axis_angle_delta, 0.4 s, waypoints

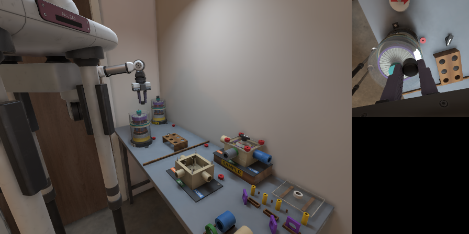R 619 -131 277, 1 0 -100, 59 -81 1, 24. Base. Camera -359 -486 491, 94 13 -31, 13 -99 -2

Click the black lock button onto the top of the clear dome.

position: -4.3 1.5 -0.8; rotation: 0.15 0.55 -0.82 1.4; gripper: 0.0
base: 0.0 0.0 0.0
